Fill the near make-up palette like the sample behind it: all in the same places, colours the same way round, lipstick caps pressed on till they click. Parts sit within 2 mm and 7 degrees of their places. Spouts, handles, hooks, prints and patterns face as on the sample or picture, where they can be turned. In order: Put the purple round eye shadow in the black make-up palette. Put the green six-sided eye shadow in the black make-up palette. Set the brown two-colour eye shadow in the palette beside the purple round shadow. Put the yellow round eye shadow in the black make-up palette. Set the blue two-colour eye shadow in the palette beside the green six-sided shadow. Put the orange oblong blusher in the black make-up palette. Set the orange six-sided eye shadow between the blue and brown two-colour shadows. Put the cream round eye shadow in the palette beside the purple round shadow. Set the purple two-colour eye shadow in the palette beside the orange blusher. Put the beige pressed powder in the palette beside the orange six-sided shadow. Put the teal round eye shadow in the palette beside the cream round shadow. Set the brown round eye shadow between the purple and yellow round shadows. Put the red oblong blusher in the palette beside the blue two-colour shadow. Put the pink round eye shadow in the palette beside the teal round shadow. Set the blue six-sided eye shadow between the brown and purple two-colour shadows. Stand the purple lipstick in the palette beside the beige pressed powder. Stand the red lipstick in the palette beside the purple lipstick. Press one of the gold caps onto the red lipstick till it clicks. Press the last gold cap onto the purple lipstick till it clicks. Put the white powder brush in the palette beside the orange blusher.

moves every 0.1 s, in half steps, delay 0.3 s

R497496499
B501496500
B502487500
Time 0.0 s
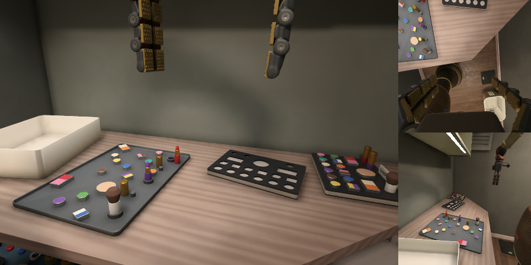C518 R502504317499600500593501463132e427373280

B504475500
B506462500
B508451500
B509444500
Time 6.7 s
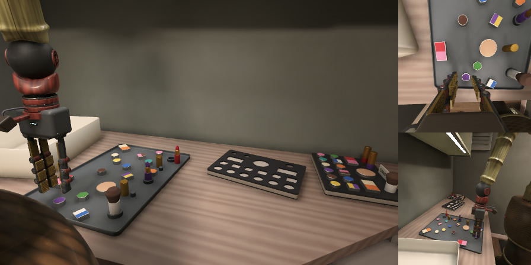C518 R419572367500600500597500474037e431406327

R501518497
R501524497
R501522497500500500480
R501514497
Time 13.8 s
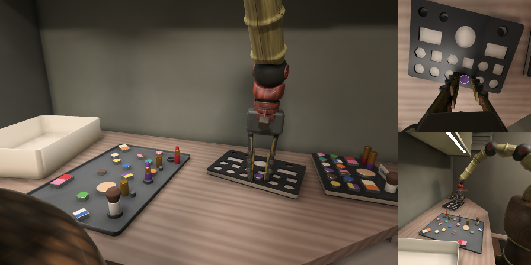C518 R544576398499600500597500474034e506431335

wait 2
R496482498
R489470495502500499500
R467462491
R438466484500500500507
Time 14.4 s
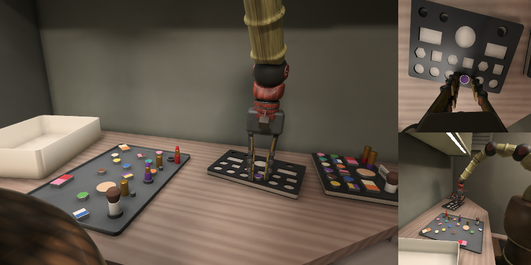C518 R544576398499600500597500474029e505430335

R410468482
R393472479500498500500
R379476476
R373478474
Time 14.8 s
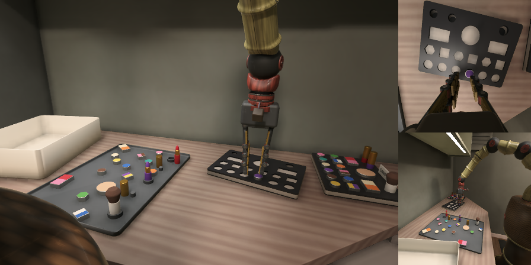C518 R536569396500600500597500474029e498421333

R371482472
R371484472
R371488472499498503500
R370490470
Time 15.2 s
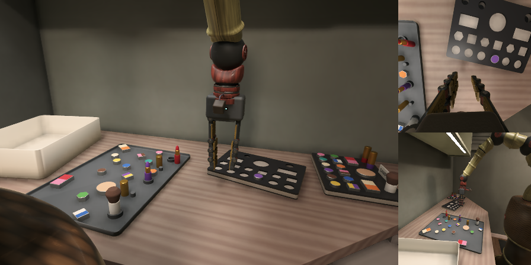C518 R511565391501600501597499475036e484411330

R370492470
R370494470
R371498472499498503500
R371502472
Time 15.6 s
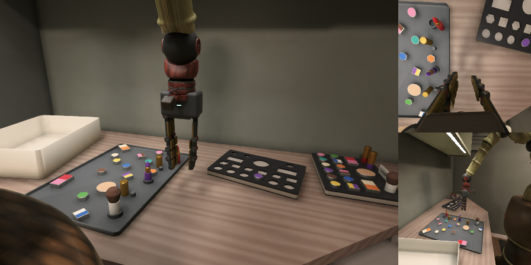C518 R484563385501600501597499476036e469405328

R371508472
R374512475499498503500
R385520474
R402526478
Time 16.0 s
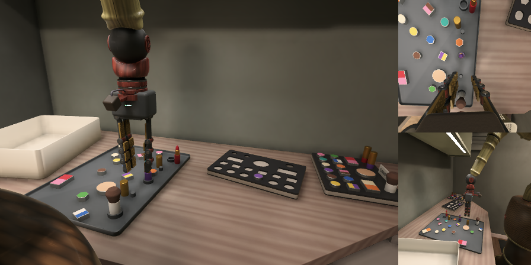C518 R457564379501600500597499477036e454403326

R430532483
R453532491
R477528494
R492518496
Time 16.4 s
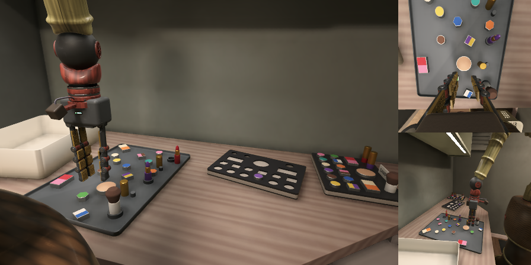C518 R435569374501600500597499478036e441406328

R498508497
hold
hold
hold
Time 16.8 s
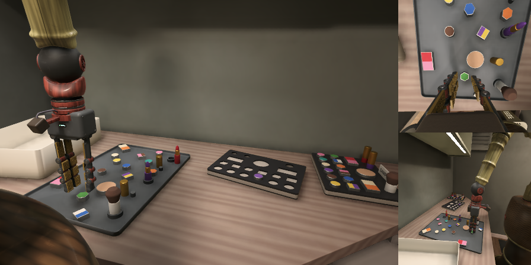C518 R430574373500600500597500478036e439409330

R502496499
hold
R504496499
R505496497
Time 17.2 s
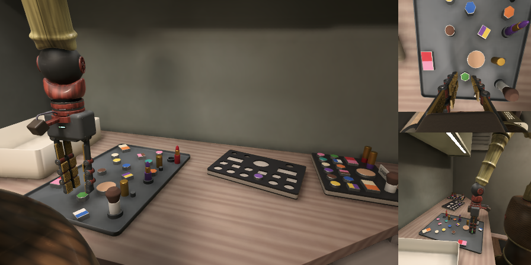C518 R430574373500600500597500478036e439409330

hold
hold
hold
R501508497
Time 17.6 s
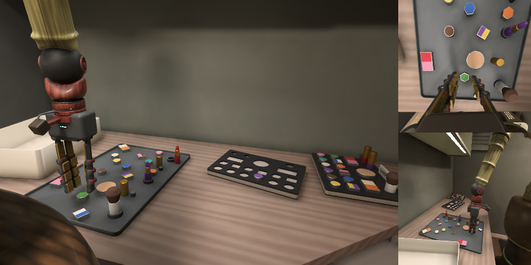C518 R430574373500600500597500478036e439409330

R501518497
R501520497
R500512500500500500481
R502506499
R501502497
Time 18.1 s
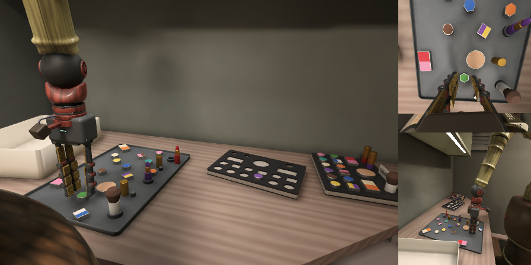C518 R430578373500600500597500478036e439412332

hold
hold
hold
hold
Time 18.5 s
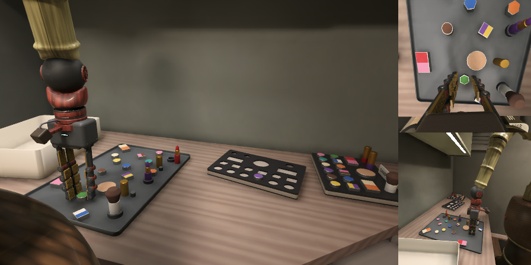C518 R430579373500600500597500478032e438413333

hold
R501496497500500500492
hold
hold
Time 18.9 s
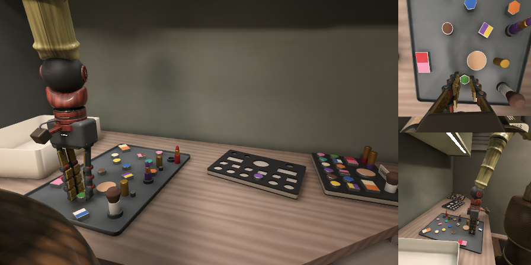C518 R430579373500600499597500478024e438413333

hold
hold
R502498496
Re494498519
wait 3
R502482496
R506466498
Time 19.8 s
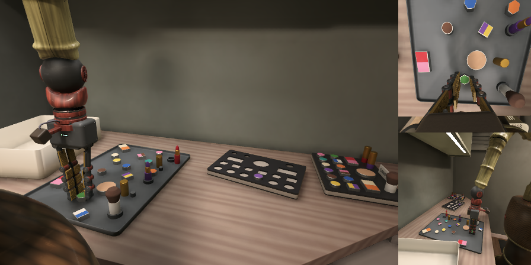C518 R430579373500600500597500478024e438413334

R520446508500498500500
R540436519500496500500
R567434534500494500500
R591440544500494500500
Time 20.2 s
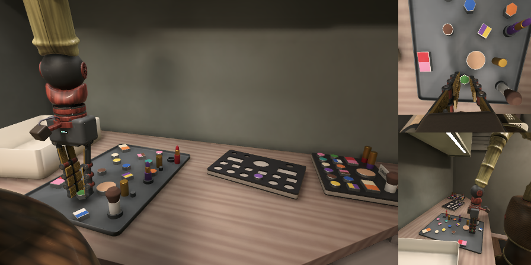C518 R431575373500600500597500478024e440408331

R609452553500494500500
R620460561501492497500
R623472563501492497500
R625480565501492497500
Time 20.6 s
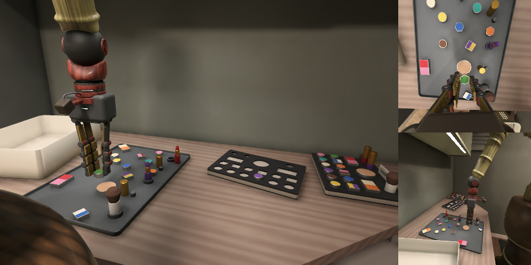C518 R446563381499600500598501482024e451403328

R627488561501492497500
R628494563501490497500
R628500563502490499500
R626508564502492499500
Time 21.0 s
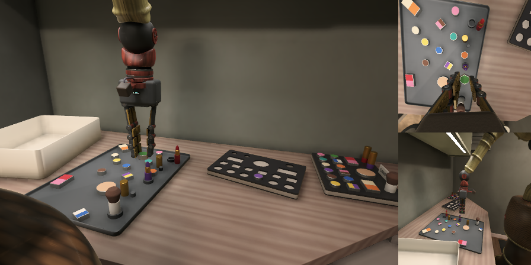C518 R471558395499600499599501487024e465406332

R625516562502492499500
R622524562502492496500
R609532556502492496500
R592538546502494499500
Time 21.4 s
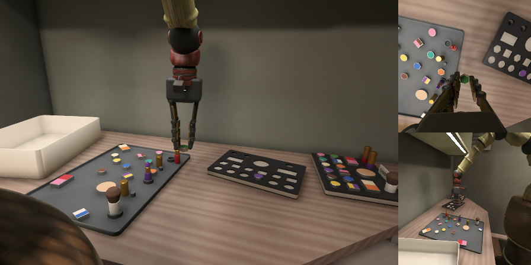C518 R497559409499600499600501494024e479416338

R566540532502494499500
R544540518
R520532508
R507522503
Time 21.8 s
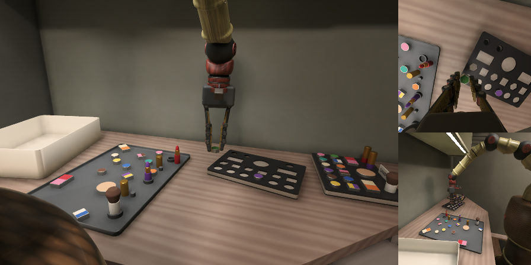C518 R518566420499600499600501499024e490431344

R500510500502498499500
hold
hold
hold
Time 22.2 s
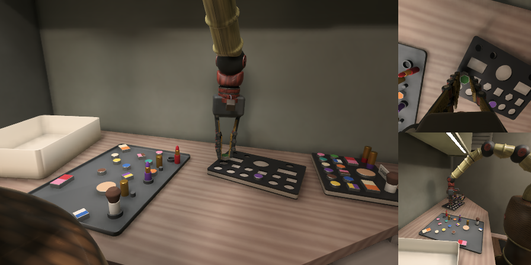C518 R522572423500600500600500500024e492436346

R501500497
R499504498
R497506499
R496508498
R499508496
